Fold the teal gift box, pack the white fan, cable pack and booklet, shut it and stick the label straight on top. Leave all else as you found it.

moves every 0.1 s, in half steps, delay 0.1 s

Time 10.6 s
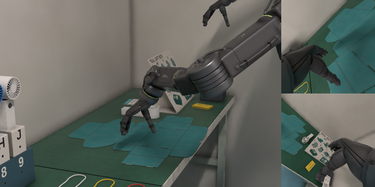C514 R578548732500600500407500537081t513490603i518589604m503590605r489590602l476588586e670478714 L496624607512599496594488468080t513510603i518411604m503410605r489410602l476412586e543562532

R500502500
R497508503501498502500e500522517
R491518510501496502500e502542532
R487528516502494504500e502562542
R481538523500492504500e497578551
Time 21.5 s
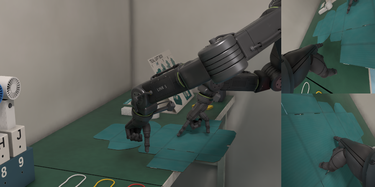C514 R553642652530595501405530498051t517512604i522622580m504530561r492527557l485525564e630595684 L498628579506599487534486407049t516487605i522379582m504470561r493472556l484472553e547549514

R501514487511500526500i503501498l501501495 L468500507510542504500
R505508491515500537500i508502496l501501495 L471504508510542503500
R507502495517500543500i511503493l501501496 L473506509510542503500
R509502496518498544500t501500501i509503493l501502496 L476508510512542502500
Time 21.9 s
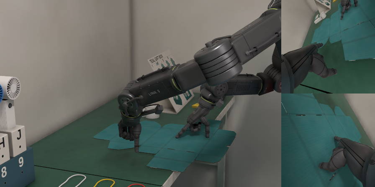C514 R552645649519598505402519499053t516511604i522623579m504530561r492528556l484526558e633596682 L492628579502600492512492401049t516487605i522379582m504470561r493472556l484472553e545552519

R510504498518498544500t502504501i505504493l500502496 L481510512511542500500
R510504498519500546500t503507501i498504493l500502496 L483516516513544499500
R510504498519500546500t504508501i491503495 L486522519513544499500
R508504499519500546500i487500500 L486526519514544498500
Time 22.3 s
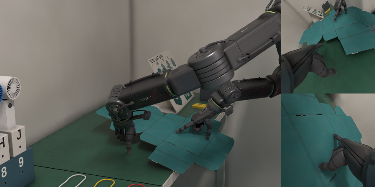C514 R552644649495599515400495499055t515511605i530627572m504530561r492528556l483528553e642597681 L488630581500600498489498401049t516487605i522379581m504470561r493472556l484472553e542556527

R508506499518500544500t505505501i487498503 L491526525514542497500
R506506500514500535500 L509522548512536497500
R504506500510500524500 L529520577508528499500
L546516602504520498500
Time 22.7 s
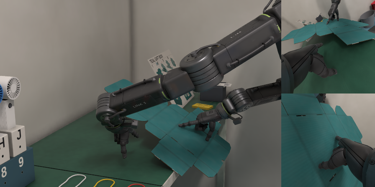C514 R552644648473593524404473498054t516511607i516626574m504530561r492528556l483528552e651598677 L486634585503600506466507406049t516487605i522379581m504470561r493472556l484472553e538561543

L554514616504516498500e502514536
L559514625504514498500e501514539
L557512619504514498500e502512542
L544508588e503510533
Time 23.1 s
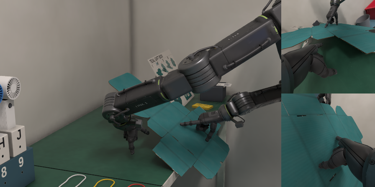C514 R553644648468591526405468497054t515512607i515626574m504530561r492528556l483528552e653598676 L494636602504600508457509410050t516487605i522379581m504470561r493472556l484472553e538563550

hold
L511500521
hold
hold
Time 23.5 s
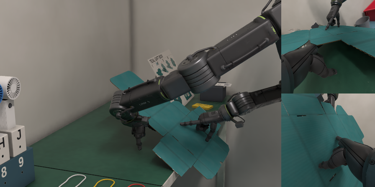C514 R553644648468591526406467497054t516512607i515626574m504530561r492528556l483528552e653598676 L499638613505599509453510412050t516487605i522379581m504470561r493472556l484472553e538564554

hold
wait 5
L503478503504500498500
L507460506506500498500
R497506503497500493500e487500510 L507454508506502498500
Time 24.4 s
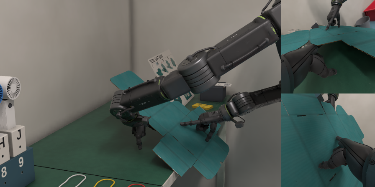C514 R553644648468591526406467497054t516512607i515626574m504530561r492528556l483528552e653598676 L499637614505599509453511412050t516487605i522379581m504470561r493472556l484472553e538564554

R495506504493502483500e478500515 L505462507
R494506507489502472500t504500497i510495507 L500480506504504498500i501497496
R492506507485502463500t504500496i512493509 L498494505502506499500i501496494
R492506507483502457500t505504495i512493510 L500504504498506501500i501496494
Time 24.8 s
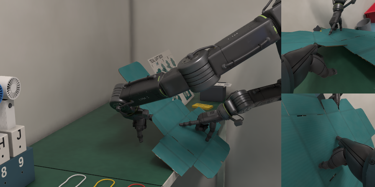C514 R552644648474594523404473498054t516512606i516626573m504530561r492528556l483528552e650598678 L500631615506599512452513413050t516487605i522378580m504470561r493472556l484472553e538563550

R495506504481500454500t504507496i512494507 L504506500496506502500i501496493
R496506502480498450500t502505497i512494506 L512504497493504503500
R496506500480498450500t500499500i512493508 L517506493491504506500i502496493
R496506500482498449500 L524506490490500506500i503496493
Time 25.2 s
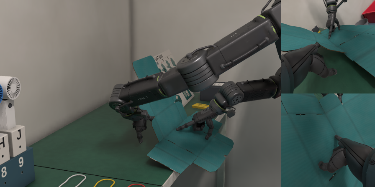C514 R552644649495599514400495501051t520514602i523626574m504530561r492528556l483528552e643597681 L500632615506599510450511414051t516487605i522376578m504470561r493472556l484472553e537563552

R497508499482496449500 L529508486486498508500
R497510499484496455500 L538504482482494509500i504496493
R499510498487496462500t500503503i496497504 L542498481480492510500
R504510498491496473500t500508503i493497503 L536494488484494509500i504496493
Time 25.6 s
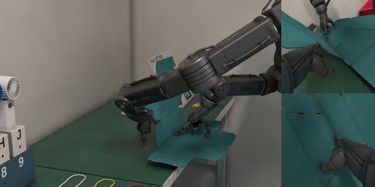C514 R551644649518598503402518500054t519511602i526625576m504530561r492528556l483528552e634597681 L504634612501600503450503413051t516487605i523375576m504470561r493472556l484472553e538562546

Rt501511503i490499502 L525492492491496504500i502497495
R503506501500498489500t501506501i494501499 L512496497i499501502
R503506503t501504500i497502497 Li497505508
Ri500501498 Li496508511
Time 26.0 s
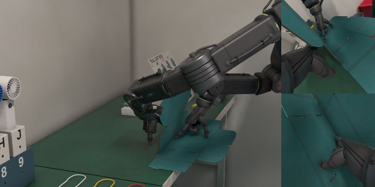C514 R552644648528596500404528497050t518515606i520625576m504530561r492528556l483528552e630596681 L508634611497600496453495412052t516487605i524373572m504470561r493472556l484472553e539560541

Li497509512
Li500508509
Li503505505
Li506498497
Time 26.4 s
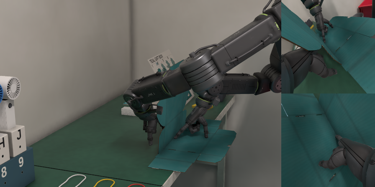C514 R552644649529596501404529497049t519516606i521626573m504530561r492528556l483528552e629596681 L508634611498600496453495412048t516487605i520382585m504470561r493472556l484472553e539561541

L498500501i508496494
L480500510500504500500i509496493
L459500521500506500500i507494491e486498555
R501500502500502494500 L442506528500508500500i503493491e486500581
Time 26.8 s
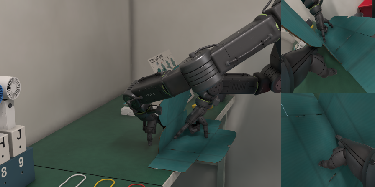C514 R552644648529596501404529497049t519516606i521626573m504530561r492528556l483528552e629596681 L507634611498600495453495412048t516487605i525381582m504470561r493472556l484472553e538561542

R502494506501500491500 L439510529i497497497e486500594
R506494526501496491500i503492511 L451510524i491502504
R511494549501488493500i504490512e495480552 L471506514i492504506
R518498570500484494500i504489513e497466583 Li497503505
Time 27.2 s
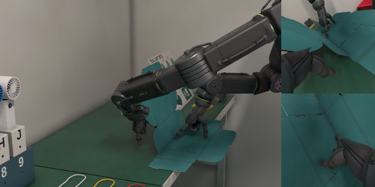C514 R552644649532595501405532496048t519518605i523626574m504530561r492528556l483528552e629596681 L498635615498600496450496414051t516487605i524376577m504470561r493472556l484472553e536561555

R520500572500484496500i499488513e499462589 L497498503i501502502
R517502553i492488513e499472561 Li502501501
Ri486488512 Li501500500
Li501497496
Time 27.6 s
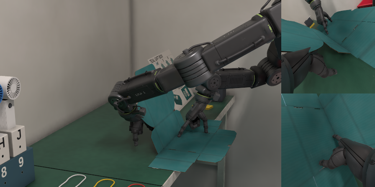C514 R553643659532595504406532488045t519518605i529621580m504530561r492528556l483528552e629591693 L496636615498600496450495414049t516487605i521381583m504470561r493472556l484472553e536561557

Ri487490510 Li501497496
Ri487492508
R501500502500500500500i487493507
Ri488494506
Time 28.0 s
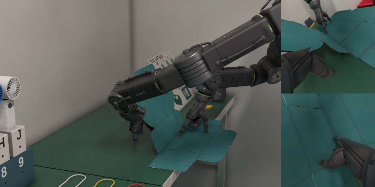C514 R554643659531595504406532486044t519518605i523620582m504530561r492528556l483528552e629590695 L496636615498600496450495414049t516487605i522380582m504470561r493472556l484472553e536561558

Ri492496503
Ri500504494
Ri506505494
R505504507i511505494
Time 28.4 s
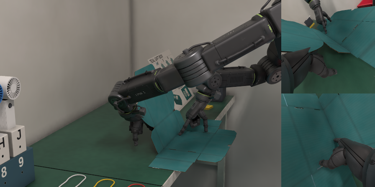C514 R553642659530595503406530485043t519518605i516618584m504530561r492528556l483528552e629590695 L496636616498600496450495414049t516487605i522380582m504470561r493472556l484472553e536561558

R508508514503502492500i513504494e488490513 L503498501
R513512527504500490500i514503494e487482527 L503498501
R518508549504494490500i510503493e498474542
R523506568503488492500i503504493e510470550
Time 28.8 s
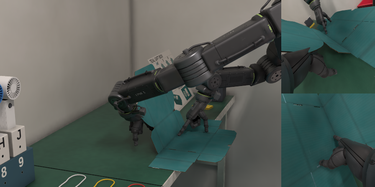C514 R554643661532595504406533487046t519518605i529624577m504530561r492528556l483528552e629589697 L496636616498600496450495414049t516487605i522380582m504470561r493472556l484472553e536561557

R525502583500482496500i490502497
R527500588501480497500i487500503
R527498588499480498500i486492513
R529500587501482497500i486490514
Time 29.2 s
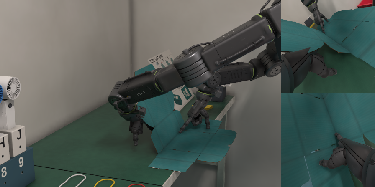C514 R557644673534594508409535479049t519518605i528628569m504530561r492528556l483528552e631584705 L496636616498600496450495414049t516487605i522380582m504470561r493472556l484472553e536561557

R532500589501482497500i486489514
R532502589501482497500i488488513
R532504589501484497500i494488513
R531508582500486500500i501488514
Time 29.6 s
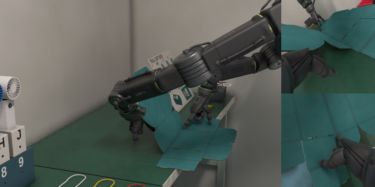C514 R561643686532594511411534469047t519518605i516625575m504530561r492528556l483528552e637578713 L496636616498600496450495414049t516487605i523379582m504470561r493472556l484472553e536561557

R528516569499490507500i508487514
R525522550496492512500i511487514 L504488500
R517520532i511486513 L507454501
L515422500
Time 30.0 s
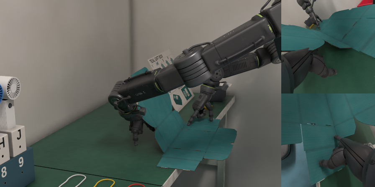C514 R564644697526596512412529462046t519518605i525624577m504530561r492528556l483528552e642574717 L496635616498600496450495414049t516487605i523379581m504470561r493472556l484472553e536561557

R512516508i499487513 L537406496500498500500
R510516504501500497500i491488512 L559406491498496501500
Ri486489511 L578416485496494502500e503458406
Ri486488511 L592430482494492502500e507458411
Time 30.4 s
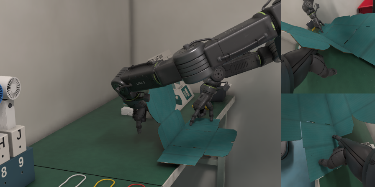C514 R564644698524597510412526461043t521520605i529620581m504530561r492528556l483528552e643573718 L500623615497600495451494413049t516487605i523379581m504470561r493472556l484472553e535556546

Ri487488511 L604446479491490504500
Ri487488510 L611464476485488506500i501496495
L613486471481486506500i501496494
L608506469479486506500i502496494
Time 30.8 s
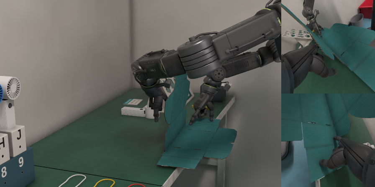C514 R565644698523597510412525460043t520520605i522620582m504530561r492528556l483528552e644573718 L515613611494599490456489411050t516487605i522379581m504470561r493472556l484472553e536549532

L594526470481486506500i503496493
L578538475485488506500
L563546479487490505500i503496493
L550546484488494503500i502496493
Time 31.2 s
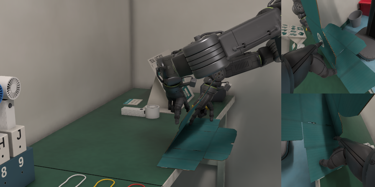C514 R565644698523597510412525459043t520520605i520620582m504530561r492528556l483528552e644573718 L530616606491597479464477410051t516487605i524375576m504470561r493472556l484472553e539549526

L533532491492496501500i501497494
Li498498497
Li497501501
Li495503505
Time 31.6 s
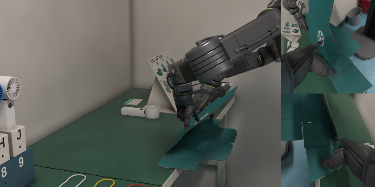C514 R565644698523597510412525459043t520520605i520619582m504530561r492528556l483528552e644573718 L536622603490596475467473410053t516487605i525373572m504470561r493472556l484472553e541551525

Li496508511
Li498511514
Li501512514
Li504512512
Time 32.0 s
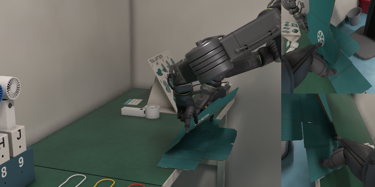C514 R565644698523597510412525459043t520520605i520619582m504530561r492528556l483528552e644573718 L536622603491596474467473410049t516487605i519379581m504470561r493472556l484472553e541551525

L500500506i507506505
Li508496494
Li506495494
L502500506i502493492
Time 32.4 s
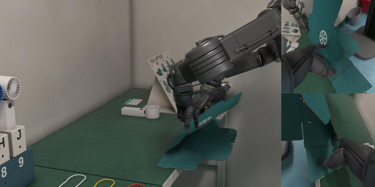C514 R565644698523597510412525459043t520520605i520619582m504530561r492528556l483528552e644573718 L536622603491596474467473410045t516487605i525387589m504470561r493472556l484472553e541551525

Li497490488
Li492489485
Li488492489
Li489499498
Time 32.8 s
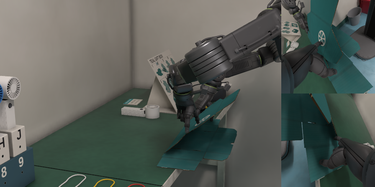C514 R565644698523597510412525459043t520520605i520619582m504530561r492528556l483528552e644573718 L536622604491596474467473410051t516487605i523375575m504470561r493472556l484472553e540551526

Li495505507
Li504508513
Li512510513
Li511511513
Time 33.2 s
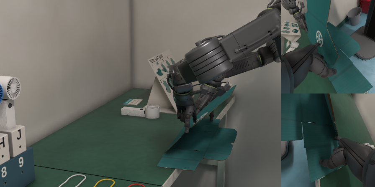C514 R565644698523597510412525459043t520520605i520619582m504530561r492528556l483528552e644573718 L536622604491596474467473410051t516487605i515376577m504470561r493472556l484472553e540551526

Li511512511
Li509508506
Li505499497
Li497494493
